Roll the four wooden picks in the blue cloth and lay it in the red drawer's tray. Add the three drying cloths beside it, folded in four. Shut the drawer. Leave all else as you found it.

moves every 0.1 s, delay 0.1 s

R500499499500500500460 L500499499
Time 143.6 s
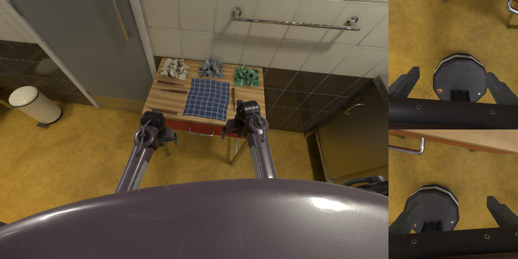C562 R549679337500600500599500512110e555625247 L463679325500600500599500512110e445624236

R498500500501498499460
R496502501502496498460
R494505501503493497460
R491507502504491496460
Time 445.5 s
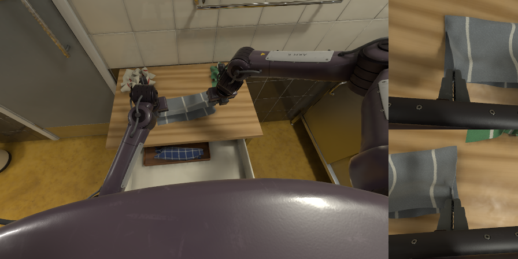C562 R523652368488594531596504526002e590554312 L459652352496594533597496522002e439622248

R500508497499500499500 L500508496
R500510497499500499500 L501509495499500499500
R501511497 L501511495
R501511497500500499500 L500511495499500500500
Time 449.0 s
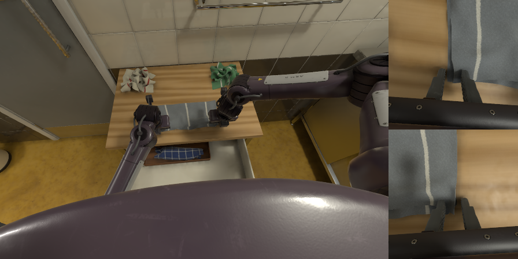C562 R527665349494596528599502515026e593560310 L460665340497596529599499513026e438624237

R501488500 L497487500
R503483501 L497482499
R502481501 L498480498
R500484503498500500500 L500485499501500500500
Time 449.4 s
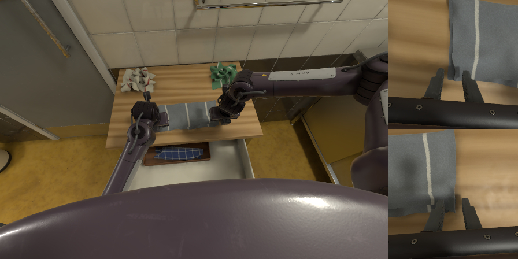C562 R528658350493596529599502515043e595557309 L459658340497595530599499514044e437624238

R496489506495501500500 L503492499503500499500
R490493513492501500500 L510497499506500499500
R483495521491501500500 L517499498507500499500
R478496526490501501500e462499518 L522499499507501498500
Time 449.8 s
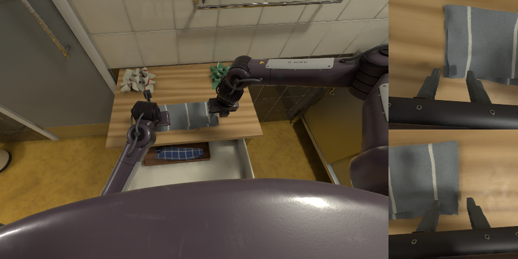C562 R524655356494598519599504513044e588556313 L464656340498593537599497513044e434624237

R475496527490501501500e456499518 L526498500508501498500
R475497525491501500500 L527499501508501499500
R476498520492500499500 L524499503506500499500
R475499514494500499500 L523499504503500500500
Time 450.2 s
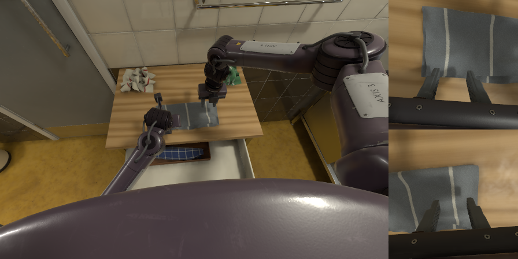C562 R513654367493600504599506512044e569556319 L475655341500588547599494512044e430623239

R475500509496500498500 L523500505501501502500
R473501506496500497500 L522502506500500503500
R471502503497500496500 L522503506500500502500
R470502500497500497500 L521503506500500502500
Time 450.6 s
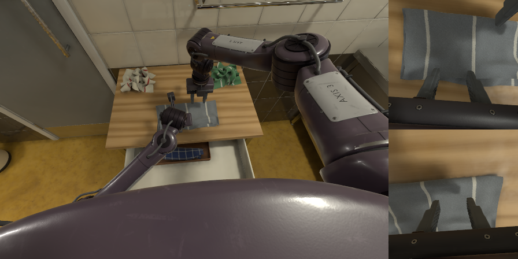C562 R500655370498600497599503511044e547559319 L485656344497588547599497512044e431621249

R473502498497500497500 L519502506500500502500
R479502496e446511483 L515501504
R484500496500500499500e463507484 L511501502500501501500
R494499497 L507500501
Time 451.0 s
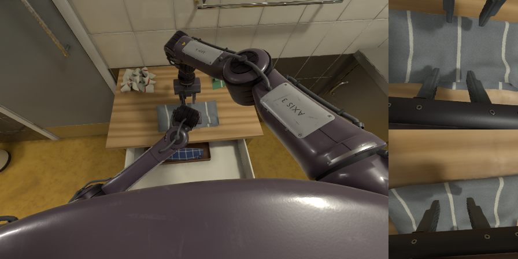C562 R490656370501600494599500511044e525563312 L492658346495588547599500512044e434620256

R499498497
hold
hold
hold
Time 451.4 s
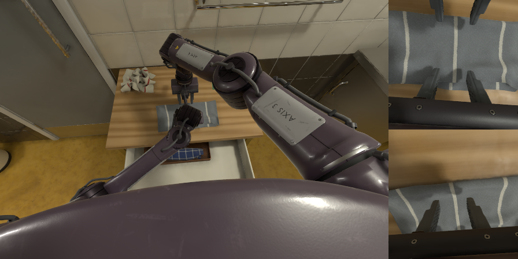C562 R489656370501600494599500511044e524563311 L493658346495588547599500511044e435620256

hold
R502502497 L500502499
R502506496e495507497 L500505499
R501509496e496507496 L501506499
R501510497500500500500e496507496 L501507500
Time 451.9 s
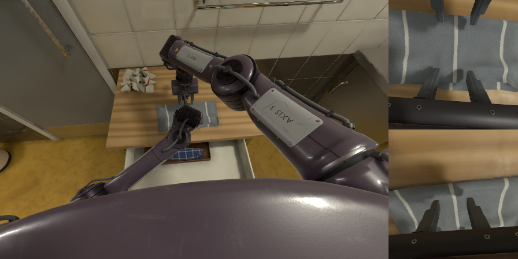C562 R490658370501600494599500511044e523565310 L493659346495588547599500511044e435620256

R502511496e496509496 L501508500
R502511496e498509496 L500508499
R501509497500500500500e498506498 L500507499499499500500
R501506497e499504499 L501505499
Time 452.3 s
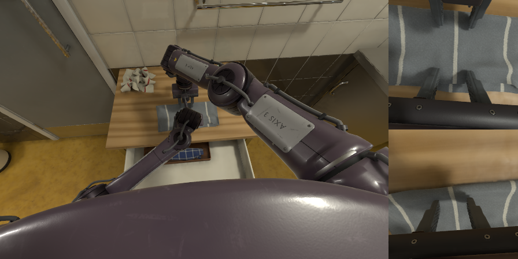C562 R490663369501600493599500511044e522567309 L493663347495588547599500511044e436620255

Re500502499 L501502499500500500500
R502500497
hold
hold
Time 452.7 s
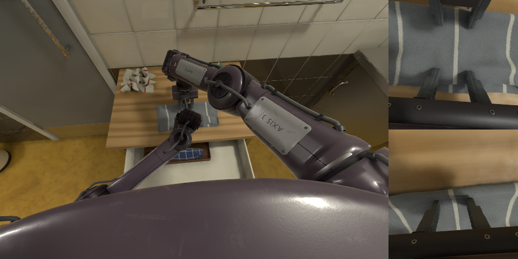C562 R490665369501600493599500511044e522568309 L493664347495588546599500512044e437620255

hold
hold
hold
L501499499
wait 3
L501499500
R501500497 L501500500
R501502497 L500501500
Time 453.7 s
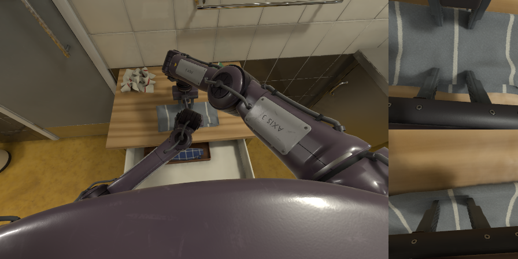C562 R489665370501600493599500511044e522568309 L493664347494588546599500512044e437620255

R502502497 L500502500
R502502497 L500502500
hold
hold
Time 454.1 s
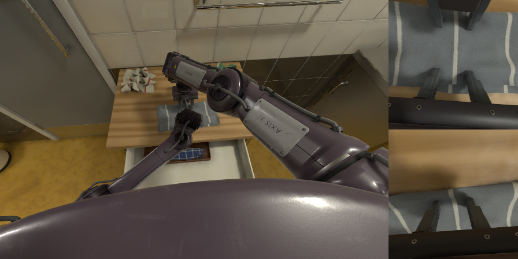C562 R489666370501600494599500511044e521569309 L493665348495588547599500512044e437620255

hold
R502502497499500500493 L500502500500500500493
hold
hold
R502501497500500500504 L499502500500500501504
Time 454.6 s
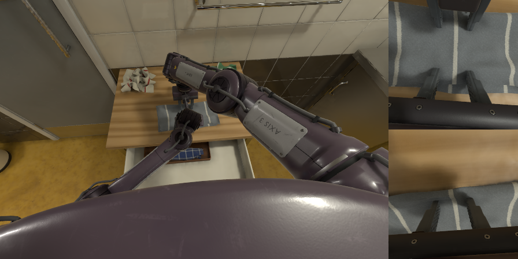C562 R489666370501600493599500511044e521570309 L493665348495588547599500512044e437620255

R502501497500500500504
R502501497500500500504 L500502499499500500493
R502502497
L499502499500500500500
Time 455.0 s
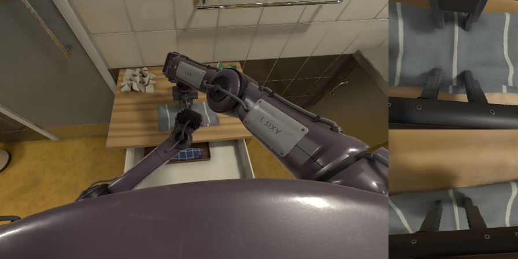C562 R489666370501600493599500511034e521569309 L493665348495588546599500512038e437620255

R502501497500500500504 L499503499500500500504
L500503499500500500493
R502502497500500500504
hold
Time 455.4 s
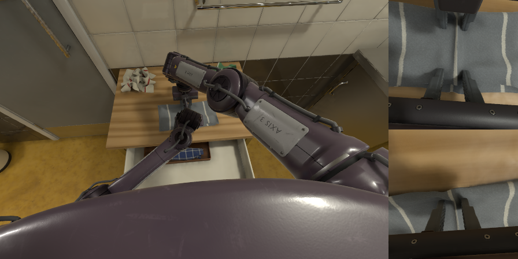C562 R489666370501600493599500511021e521569309 L493665348495588547599500512030e437620255

R502501497500500500504
L499504500499500500493
R502502497499500500504
L499503498499500501493
